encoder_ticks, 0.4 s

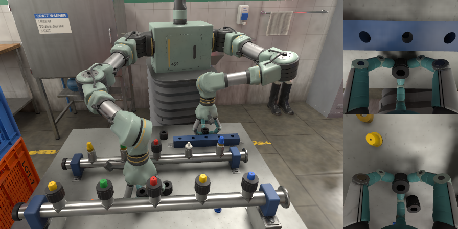R joints 80 31 -89 63 -126 99 49, 616 -261 7, 0 0 -100, -68 73 0, 32, tips 0 -24 133, 21 12 133, -21 12 133. L joints 86 18 -107 126 -132 93 14, 335 39 8, 0 0 -100, 37 -93 0, 31, tips 0 23 133, 20 -12 133, -20 -12 133. Torso joints 322. Base. Camera 1083 -261 549, -86 17 -49, 21 98 -1
2953,2404,1037,2765,610,3169,2607,32,0,-24,133,21,12,133,-21,12,133,3024,2254,833,3479,544,3110,2205,31,0,23,133,20,-12,133,-20,-12,133,322,0,0,2048

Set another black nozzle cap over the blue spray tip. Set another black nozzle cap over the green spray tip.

3059,2466,969,2891,670,3204,2187,15,0,-19,130,14,7,128,-13,7,128,3102,2265,904,3466,647,3152,2180,14,0,18,128,9,-6,126,-9,-6,126,322,0,0,2048
